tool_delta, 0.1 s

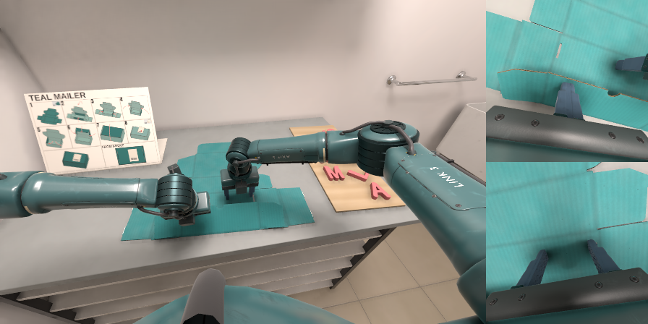R -13 505 412, -3 99 15, 99 0 16, 70. L -144 467 315, -8 91 41, 98 0 18, 0. Base. Head -9 41. Camera 1361, 0 66 75, 100 0 0

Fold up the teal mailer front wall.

R497502511500498499501 L490499523501498500501 B500500500
